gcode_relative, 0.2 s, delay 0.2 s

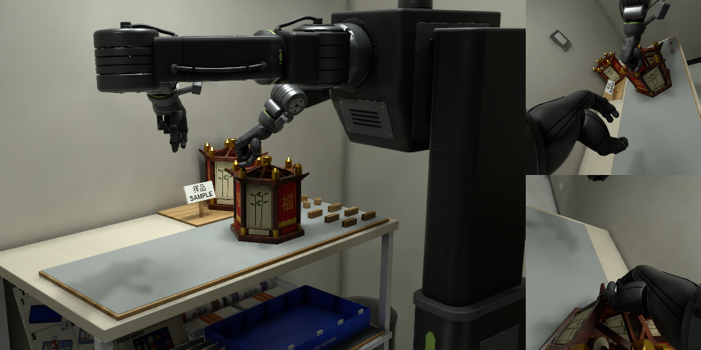R 507 54 193, 0 0 -100, 71 71 0, 0, tips 29 55 85, 17 36 55, 5 34 55, -8 32 50, -19 32 46. L 451 275 285, 0 0 -100, -76 65 0, 34, tips 13 -16 104, 20 -63 106, 5 -63 105, -8 -34 56, -18 -33 50. Base. Camera -704 883 507, 79 -57 -22, -58 -81 0

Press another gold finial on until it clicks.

T1 G91 G1 X-25.3 Y-19.7 Z-0.4
T2 G91 G1 X0.0 Y0.0 Z0.0 A0.0 B0.0 C0.0 S33.5
